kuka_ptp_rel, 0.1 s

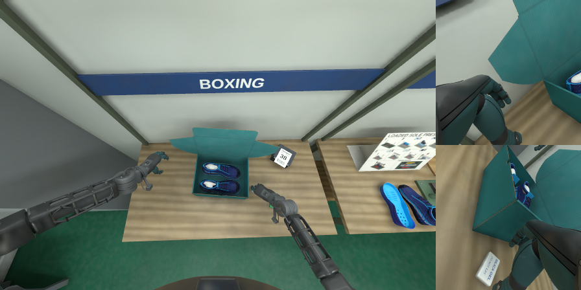R joints -27 26 -13 98 -137 28 116, 325 -247 70, 25 -17 -95, 56 83 0, 52, tips 15 1 124, 15 92 126, 6 44 74, -10 40 66. L joints 35 73 -83 111 -5 -21 84, 441 291 224, 13 -15 -98, -95 27 -17, 57, tips 15 -11 124, 21 -82 126, 4 -83 125, -13 -82 122. Torso joints 686. Base. Head 0 66. Camera 220 0 977, 41 0 -91, 0 -100 0

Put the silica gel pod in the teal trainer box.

R: PTP_REL {A1 0.41, A2 0.02, A3 -0.37, A4 -0.92, A5 0.53, A6 -0.56, A7 -0.51}
L: GRIP(56.7)
